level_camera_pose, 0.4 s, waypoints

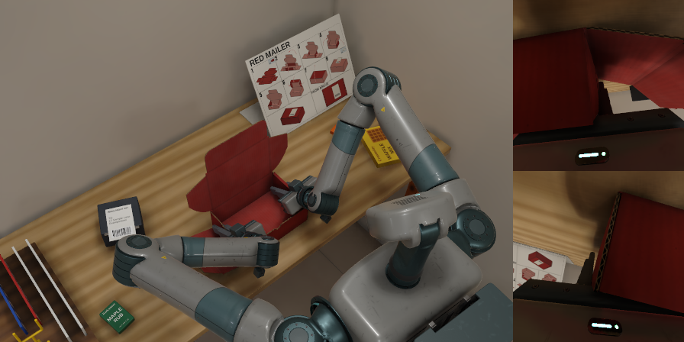R 70 1386 1073, -45 60 66, -76 13 -64, 19. L -112 1379 915, -53 55 65, -77 0 -63, 2. Base. Camera 1413, 0 77 64, 100 0 0
R517846518455560566424513436019 L472845479447555565423500437002 B500500500

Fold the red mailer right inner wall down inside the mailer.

R517851520453552571423516438017 L471846479447552567422500438042
